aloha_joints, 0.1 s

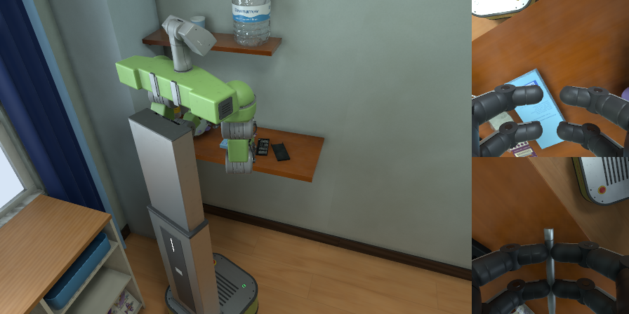R joints -37 -2 48 53 138 123 12, 439 79 940, 0 1 -100, -95 30 0, 1, tips 18 -9 129, 18 8 129, -18 9 129, -18 -8 129. L joints 15 -29 80 65 114 155 0, 434 291 1056, 0 0 -100, 16 99 0, 13, tips 18 15 131, 18 -14 131, -18 -14 130, -18 14 130. Torso joints 847. Base. Camera -700 -900 2093, 58 54 -61, 65 -76 -4
[0.257, -0.503, 1.397, 1.126, 1.988, 2.709, -0.002, 0.10, 0.018, 0.015, 0.131, 0.018, -0.014, 0.131, -0.018, -0.014, 0.130, -0.018, 0.014, 0.130, -0.654, -0.035, 0.846, 0.932, 2.402, 2.147, 0.218, 0.01, 0.018, -0.009, 0.129, 0.018, 0.008, 0.129, -0.018, 0.009, 0.129, -0.018, -0.008, 0.129, 0.847, 0.000, 0.000, 0.000]

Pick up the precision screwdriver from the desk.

[0.212, -0.491, 1.452, 1.034, 2.073, 2.664, 0.118, 0.11, 0.018, 0.015, 0.130, 0.018, -0.015, 0.131, -0.018, -0.015, 0.130, -0.018, 0.015, 0.130, -0.625, -0.301, 0.983, 1.150, 2.381, 2.257, 0.286, 0.00, 0.018, 0.001, 0.123, 0.018, -0.008, 0.119, -0.018, -0.009, 0.118, -0.018, 0.009, 0.118, 0.847, 0.000, 0.000, 0.000]
